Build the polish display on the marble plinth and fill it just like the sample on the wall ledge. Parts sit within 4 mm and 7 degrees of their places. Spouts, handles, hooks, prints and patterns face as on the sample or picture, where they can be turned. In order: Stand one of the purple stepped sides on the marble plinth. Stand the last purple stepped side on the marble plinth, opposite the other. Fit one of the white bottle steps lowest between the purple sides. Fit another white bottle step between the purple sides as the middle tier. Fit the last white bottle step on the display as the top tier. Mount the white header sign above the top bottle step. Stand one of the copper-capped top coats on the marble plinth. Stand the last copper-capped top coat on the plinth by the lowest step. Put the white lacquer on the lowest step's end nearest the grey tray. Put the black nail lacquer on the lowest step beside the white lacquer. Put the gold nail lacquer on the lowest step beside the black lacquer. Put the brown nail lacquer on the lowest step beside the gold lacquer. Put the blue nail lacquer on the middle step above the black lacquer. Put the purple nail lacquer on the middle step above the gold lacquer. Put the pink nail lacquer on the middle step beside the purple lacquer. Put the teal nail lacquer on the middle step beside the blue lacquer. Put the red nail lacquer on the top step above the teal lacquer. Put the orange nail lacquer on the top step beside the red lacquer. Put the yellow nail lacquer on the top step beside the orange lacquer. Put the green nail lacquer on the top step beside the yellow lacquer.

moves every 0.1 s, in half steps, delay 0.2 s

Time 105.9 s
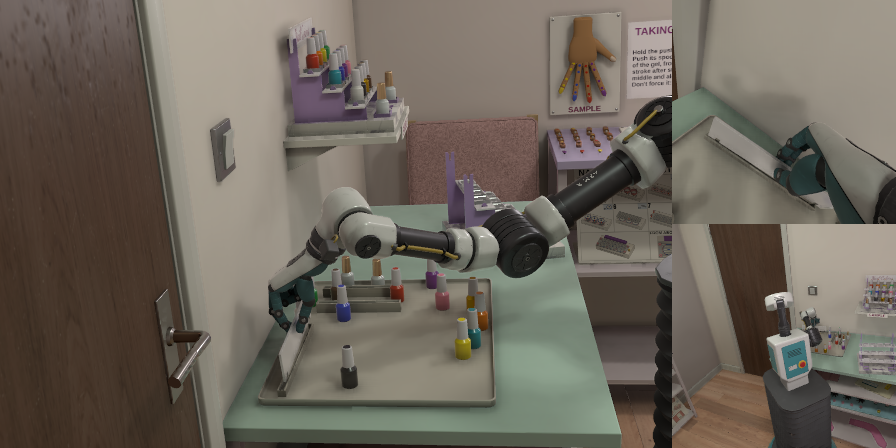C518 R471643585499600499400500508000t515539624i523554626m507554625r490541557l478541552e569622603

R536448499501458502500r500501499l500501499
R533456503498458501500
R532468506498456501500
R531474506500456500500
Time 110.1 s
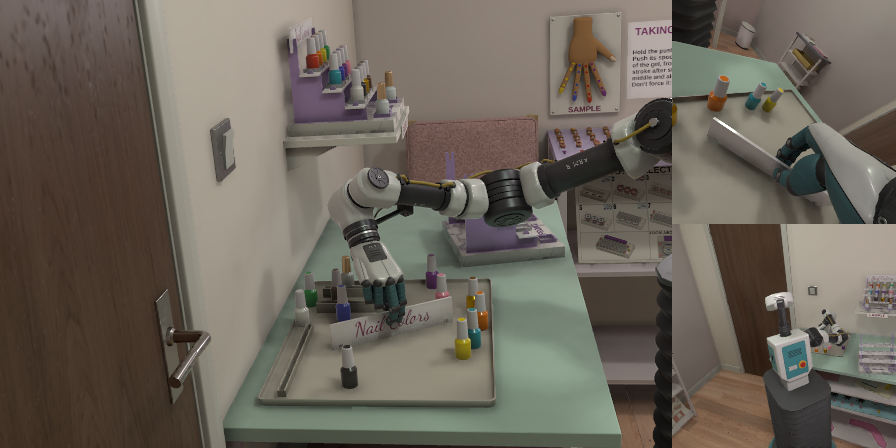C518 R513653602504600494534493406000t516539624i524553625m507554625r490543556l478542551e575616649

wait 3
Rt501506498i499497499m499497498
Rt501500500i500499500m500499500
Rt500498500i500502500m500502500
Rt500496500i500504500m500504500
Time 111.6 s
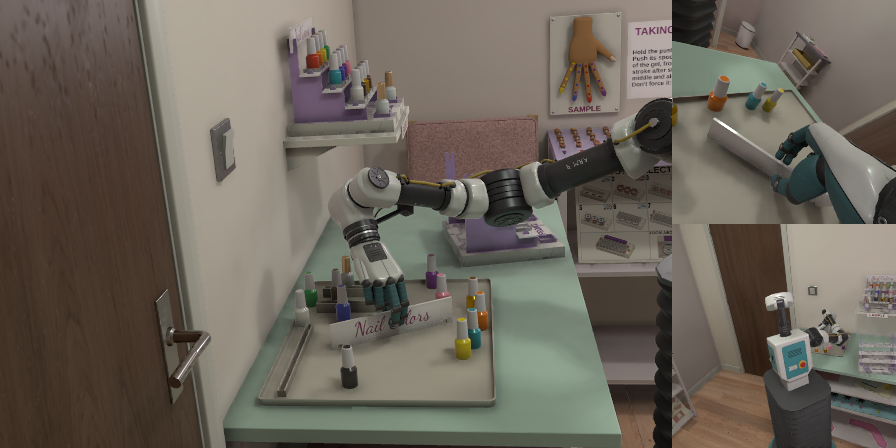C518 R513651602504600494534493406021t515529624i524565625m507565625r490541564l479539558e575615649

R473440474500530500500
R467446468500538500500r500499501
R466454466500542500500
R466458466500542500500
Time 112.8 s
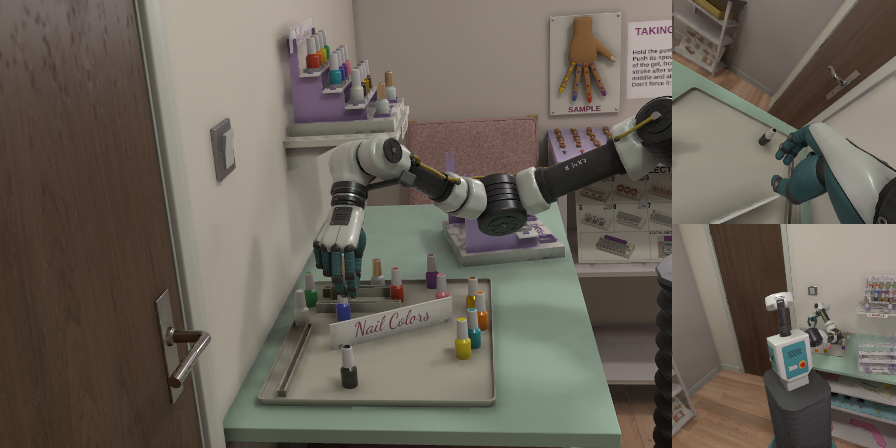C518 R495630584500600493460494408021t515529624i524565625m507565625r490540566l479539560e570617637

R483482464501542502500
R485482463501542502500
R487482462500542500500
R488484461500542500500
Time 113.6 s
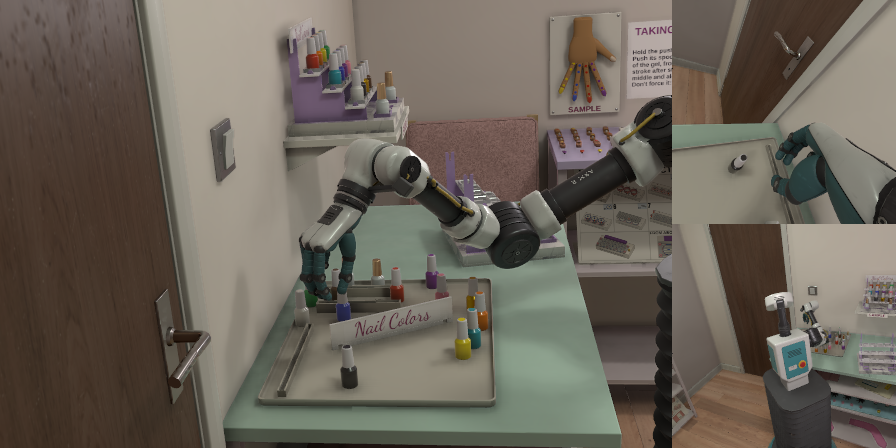C518 R488625570496600494417493445021t515529624i524565625m507565625r490540566l479539560e570624612

R516502467500542500500
R524510469500542500500
R532518470502542499500
R540526472503540501500
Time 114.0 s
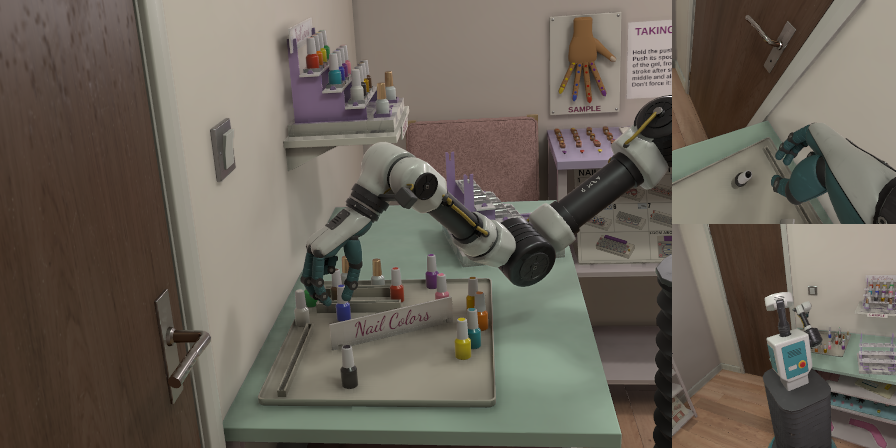C518 R491625563494600495404493471021t515529624i524565625m507565625r490540566l479539560e574628599

R545534474502542499500
R550538476500542500500
R551538480500540500500
R548536484501534502500
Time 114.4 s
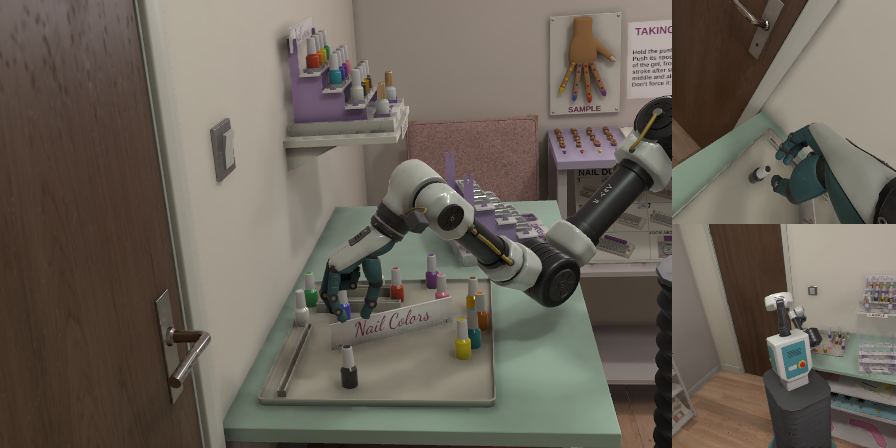C518 R498632558494600497400494499021t515529624i524565625m507565625r490540566l479539560e582634588

R535526489502524499500
R517512493502512499500
hold
R503496501
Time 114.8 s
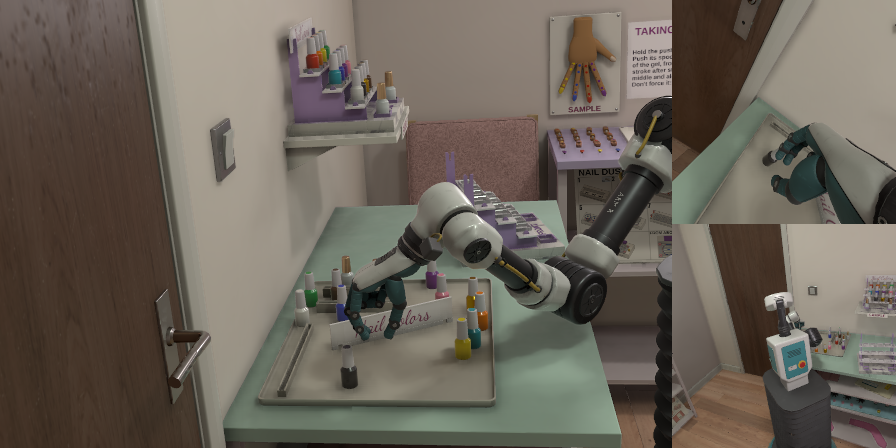C518 R505638555493600499402494517021t515529624i524565625m507565625r490540566l479539560e589639583

hold
hold
B498502492
B495505476
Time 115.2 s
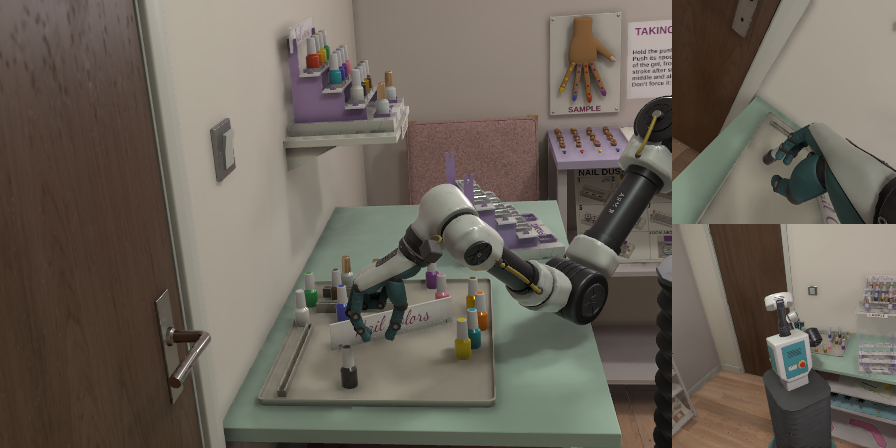C518 R505638556493600499402494517021t515529624i524565625m507565625r490540566l479539560e589639583

B491509458
B489512444
B487514435
B486516430
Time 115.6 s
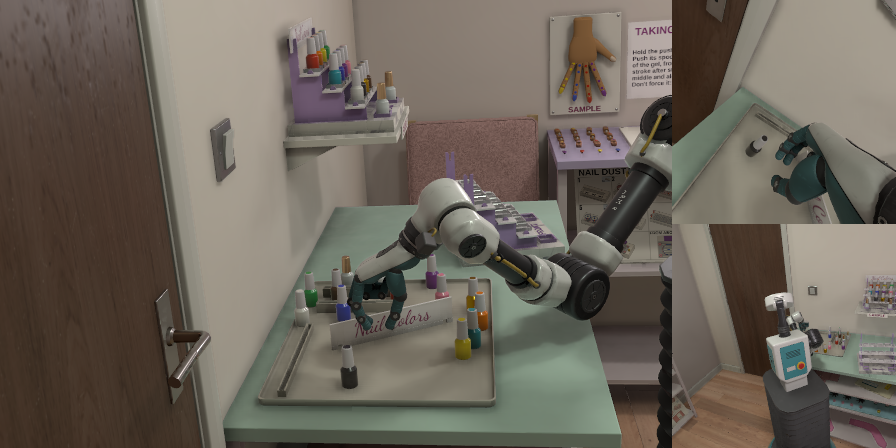C518 R507638573493600500404494527021t515529624i524565625m507565625r490540566l479539560e594639592

B486515432
B488514438
R499498498 B490511448
B493508464
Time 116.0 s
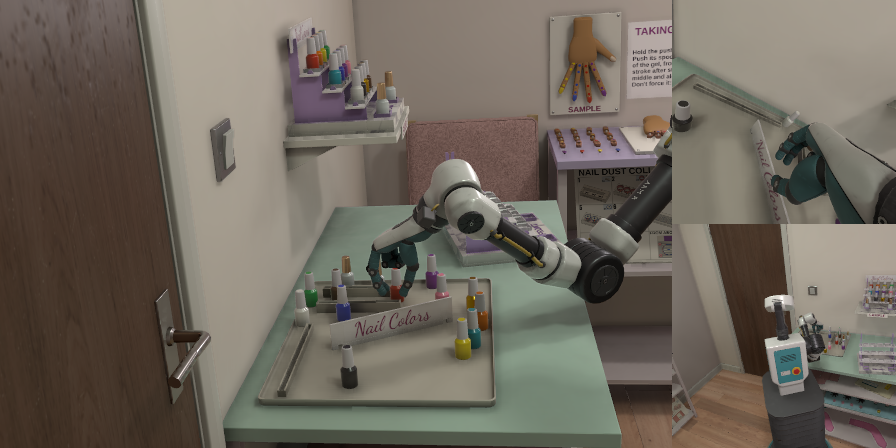C518 R517638605493600501411494545021t515529624i524565625m507565625r490540566l479539560e605639607

B496504481
hold
hold
hold
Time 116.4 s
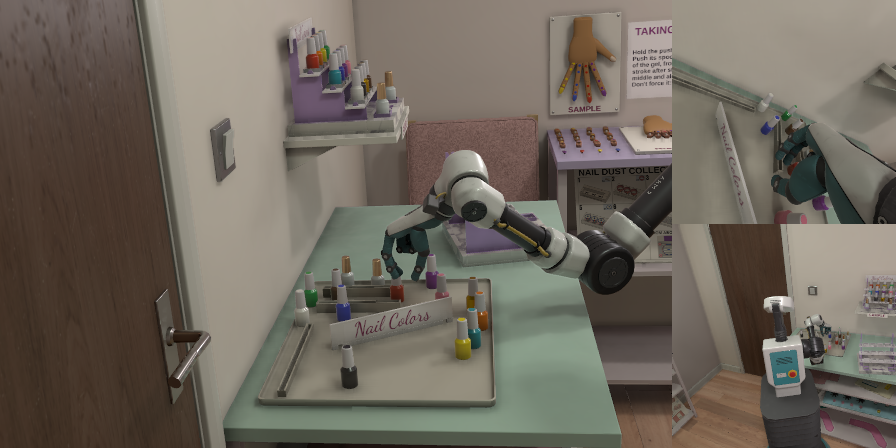C518 R521638616494600501414494551021t515529624i524565625m507565625r490540566l479539560e609638611

hold
hold
hold
hold
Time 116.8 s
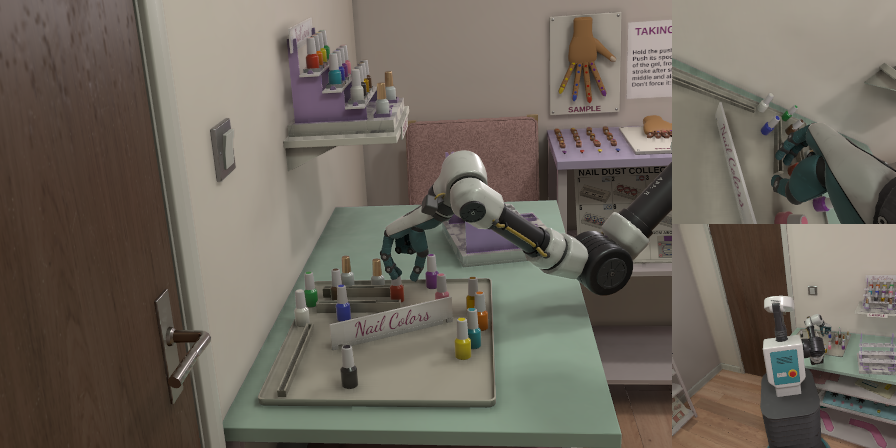C518 R521638616493600502414494551021t515529624i524565625m507565625r490540566l479539560e609639611

hold
R496496488500514500500
R488496477499528498500
R483496468499536498500
R485496472499536498500
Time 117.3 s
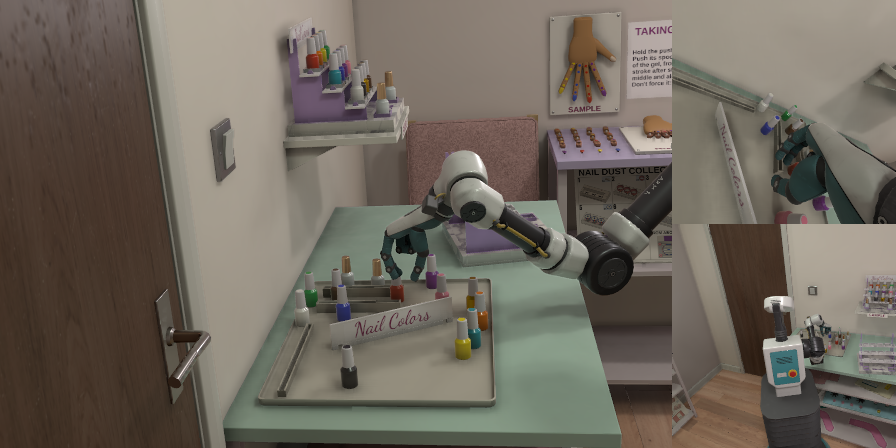C518 R520638615494600502417494556021t515529624i524565625m507565625r490540566l479539560e608637608

R488498473499536498500
R488498473499536498500
R485502472499536498500
R485504472498536496500
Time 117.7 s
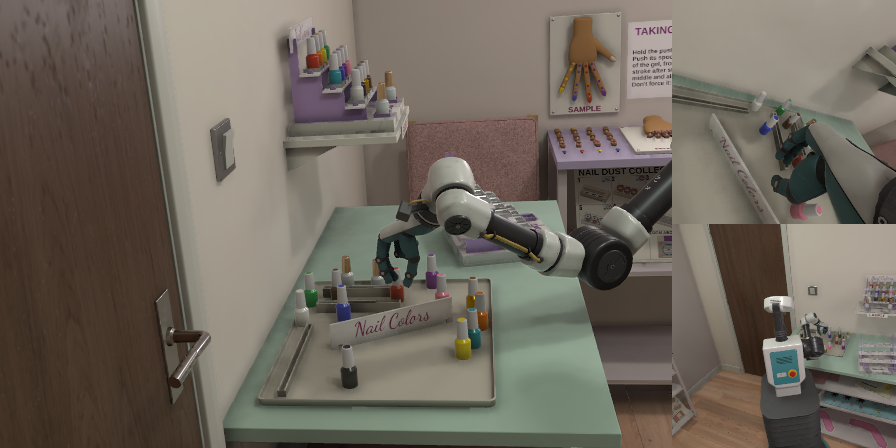C518 R517638609496600502433496574021t515529624i524565625m507565625r490540566l479539560e604630600

R488506473498536496500
R490508476497534499500
R494514480497530499500
R496518488499524498500
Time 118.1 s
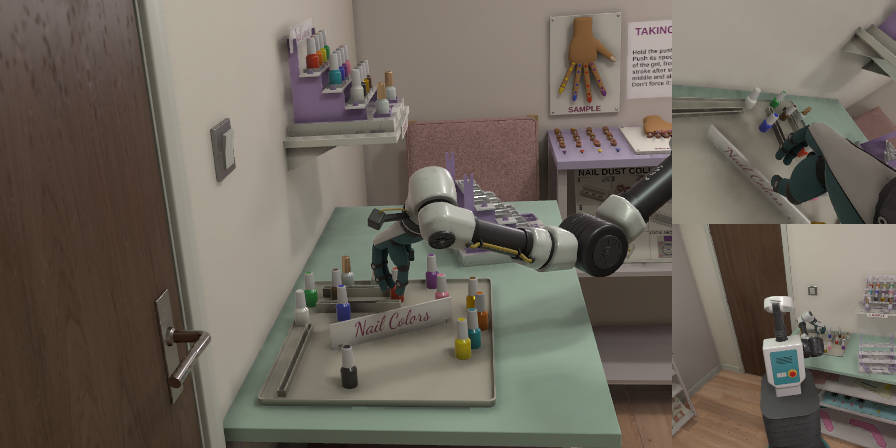C518 R514640604499600502453498588021t515529624i524565625m507565625r490540566l479539560e600620594

R501516493499514498500
R503510496500506500500
hold
R502498499
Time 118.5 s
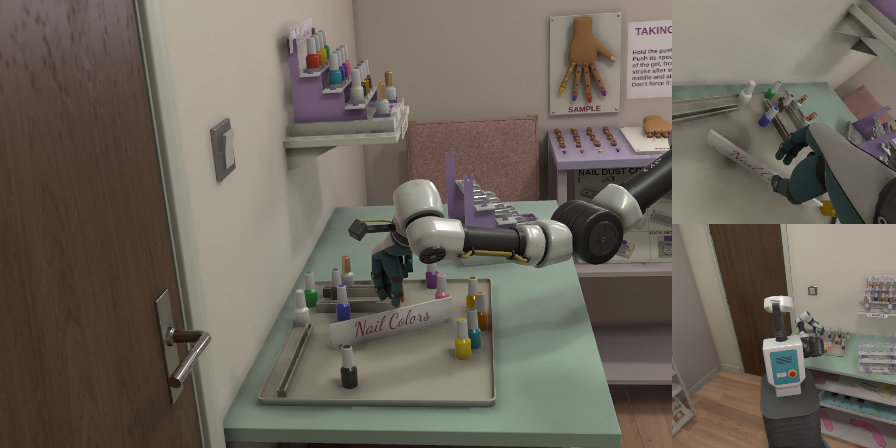C518 R513644602500600501467499594021t515529624i524565625m507565625r490540566l479539560e598616593

hold
hold
hold
R504514500
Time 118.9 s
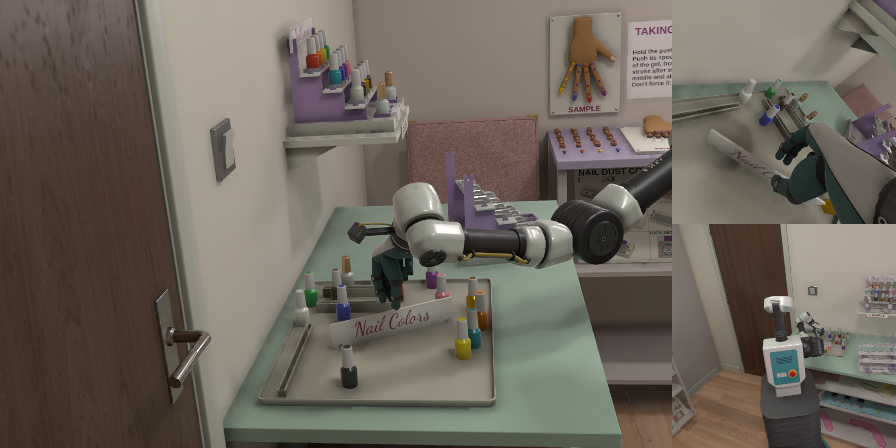C518 R513644602500600501467499594021t515529624i524565625m507565625r490540566l479539560e598616593

R503530501
R503542501
R503534501
R504522500
hold
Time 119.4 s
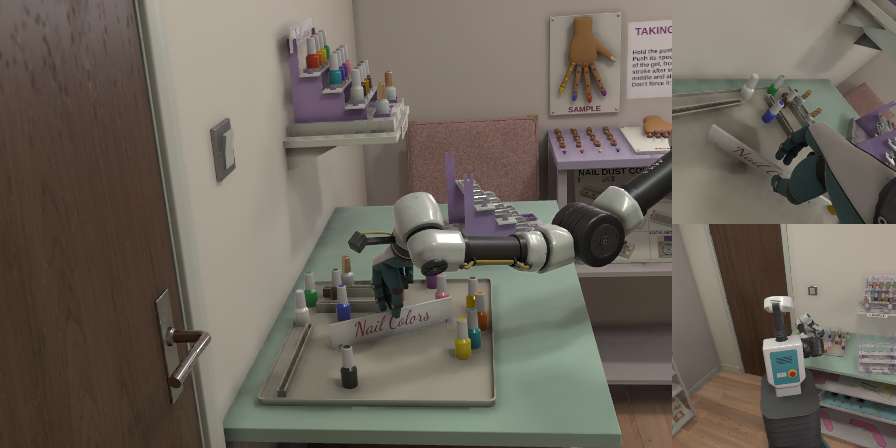C518 R513651602500600501467499594021t515529624i524565625m507565625r490540566l479539560e599619593

hold
hold
Rt500505500i500495500m500495500
hold
Rt500505500i500495500m500495500
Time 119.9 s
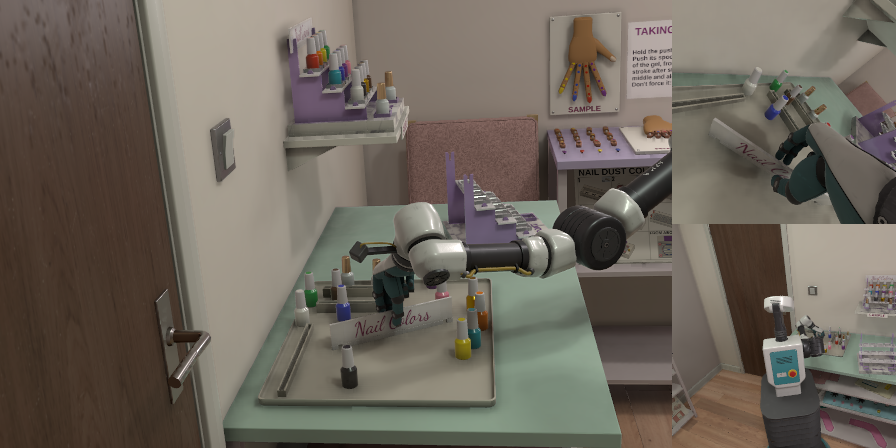C518 R513653602500600501467499594018t515530624i524563625m507564625r490540566l479539560e600619594

Rt500504500i500495500m500495500
Rt500504500i500495500m500495500
Rt500504500i500494500m500495500
Rt500505500i500494500m500495500
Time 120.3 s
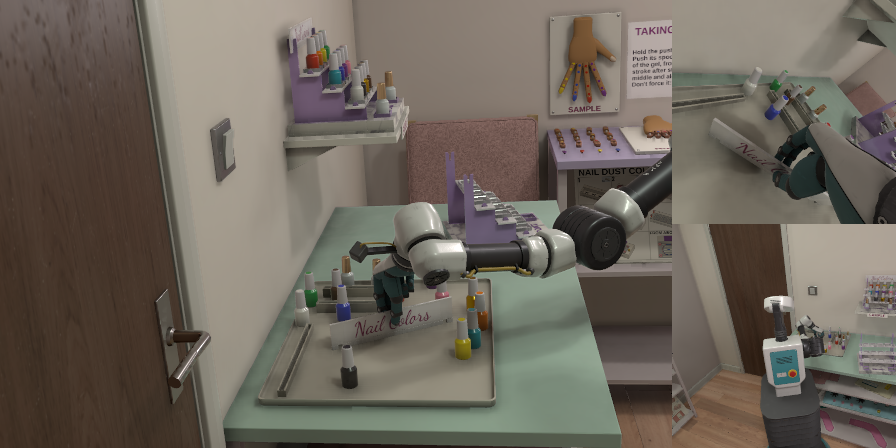C518 R513653602500600501467499594005t515536624i524557626m507556625r490540566l479539560e600619594

Rt500503500m500495500
Rt501505498i499498499m499498499l500500499
Rt501511495i498496497m499497497r500500497l501500498
Rt502516494i498494497m499495496l501500497
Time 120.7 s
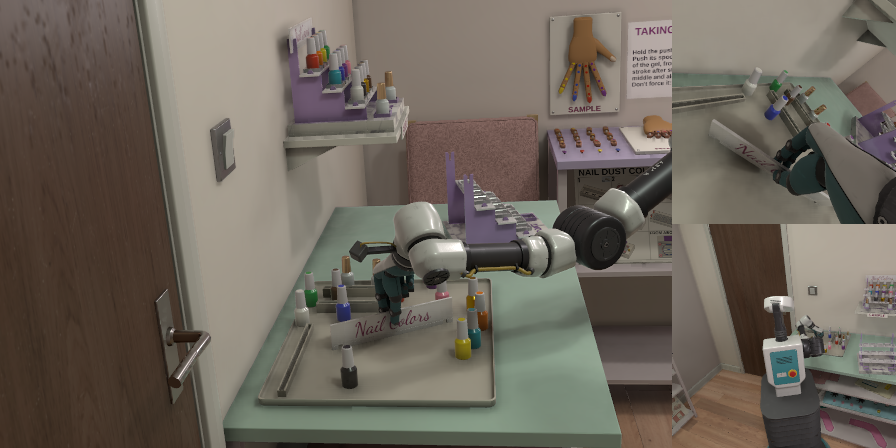C518 R513653602500600501467499594001t515537625i524553626m507553626r490540566l479539560e600619594

Rt502514495r500500497
Rr500500497l501500497
Ri498493497r500500497
Rr500500497l500500498
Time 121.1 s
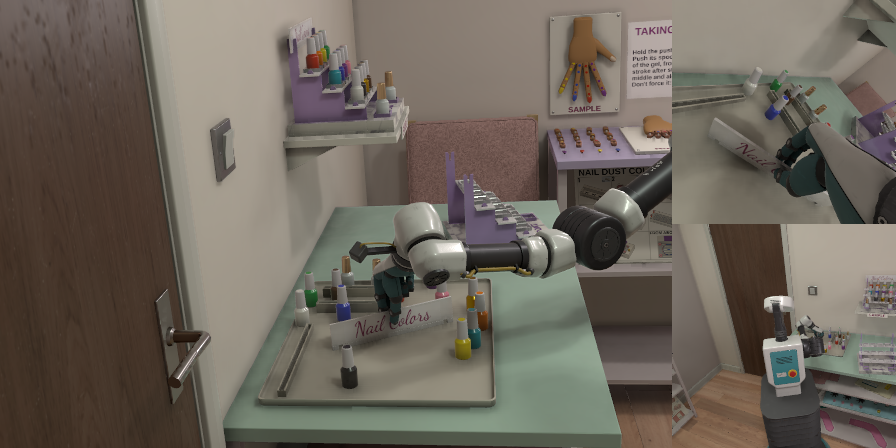C518 R513653602500600501467499594000t515539624i524553625m506554625r490540562l479539556e600619593

Rr500500497l500500498
hold
R504492498r500501498l500501498
R502476499500498500500
R502460499498496501500
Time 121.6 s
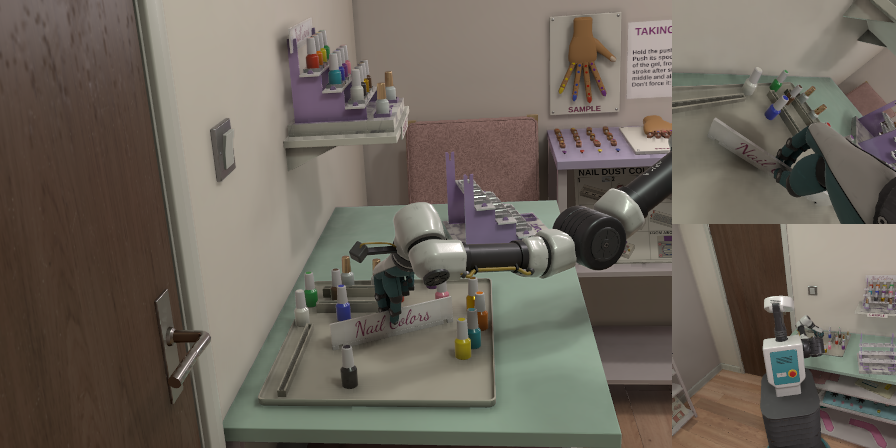C518 R513653602500600501467499594000t515539624i524553625m506554625r491540558l479539553e600619593

R500450500499484503500r499501499l500501499
R500452500501470502500
R500458500501462502500
R499464498501460502500t501513495r500502499l500501499
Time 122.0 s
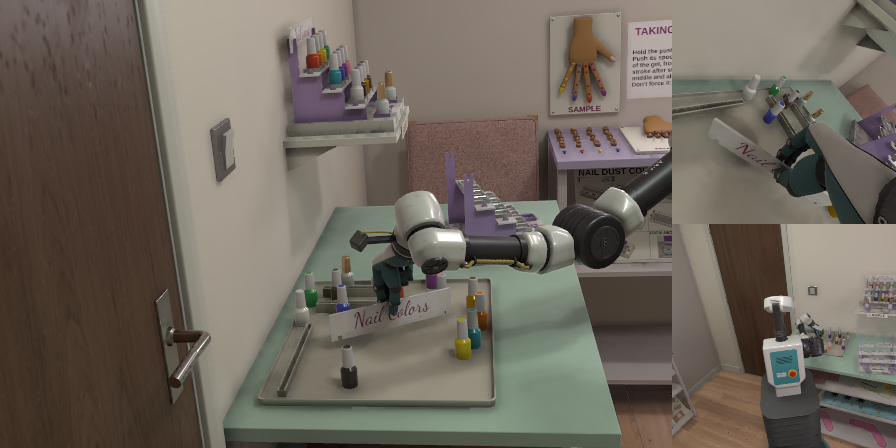C518 R513645602499600501457499590000t515539624i524553625m506554625r490541557l479541552e600620594

R499470498500460504500
R502470499500458504500
R504472500502458504500
R506474499501458502500
